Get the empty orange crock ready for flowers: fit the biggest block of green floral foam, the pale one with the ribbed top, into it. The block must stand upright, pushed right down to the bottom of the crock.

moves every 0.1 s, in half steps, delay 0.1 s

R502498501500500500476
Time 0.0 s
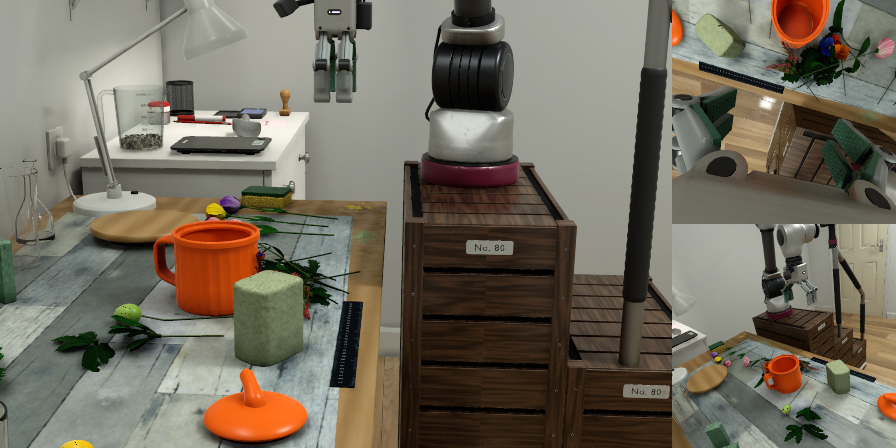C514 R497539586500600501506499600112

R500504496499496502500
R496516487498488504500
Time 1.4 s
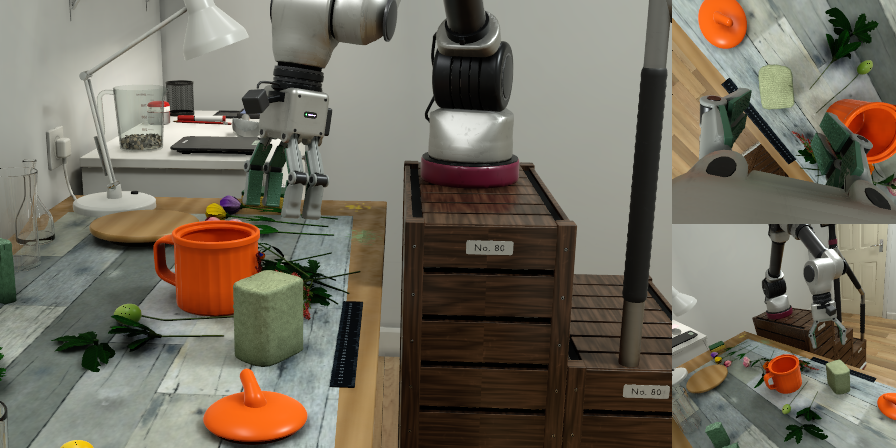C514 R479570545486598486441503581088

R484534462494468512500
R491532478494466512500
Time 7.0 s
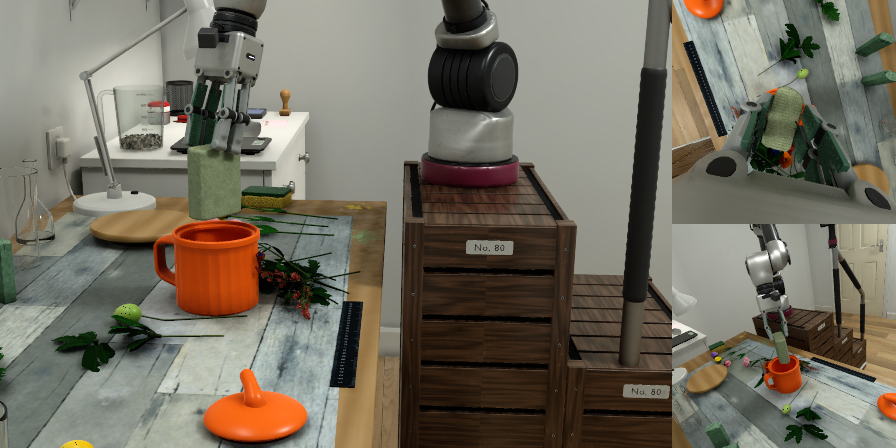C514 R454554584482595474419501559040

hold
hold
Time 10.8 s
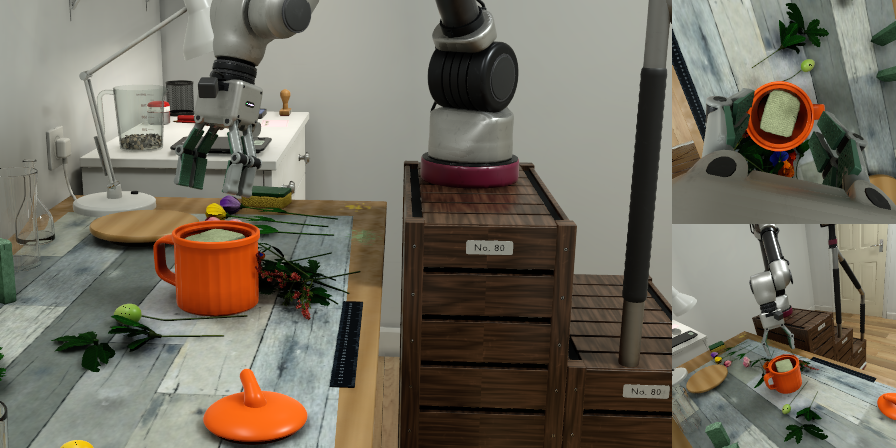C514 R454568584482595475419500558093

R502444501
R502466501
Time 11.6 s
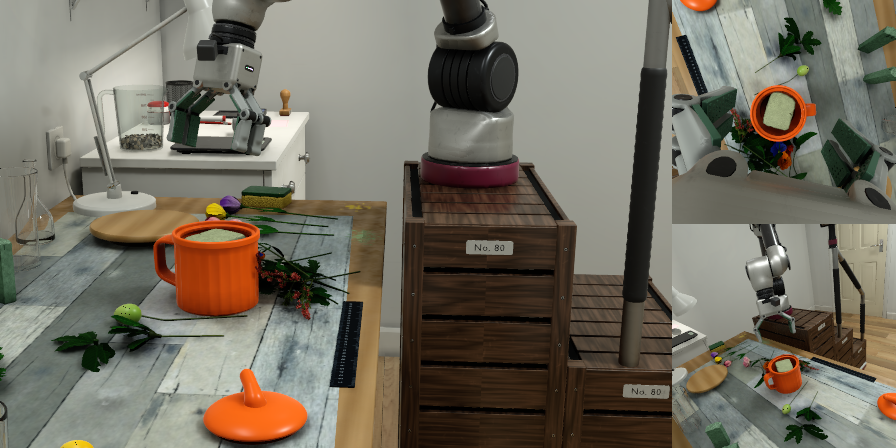C514 R454558584482595475419500558112

hold
hold
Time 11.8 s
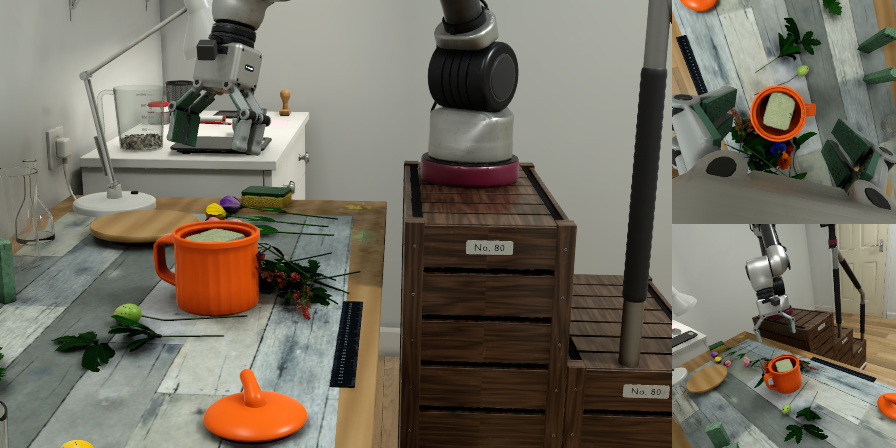C514 R453557584482595475419500558112

hold
hold
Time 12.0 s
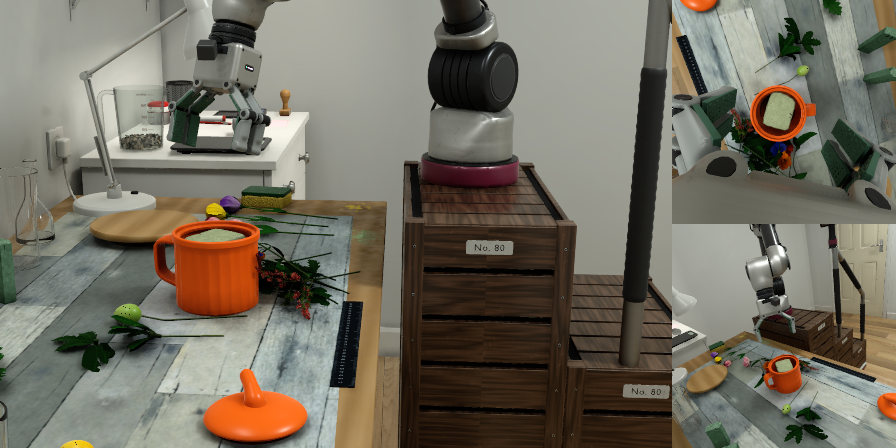C514 R453557584482595475419500558112

done
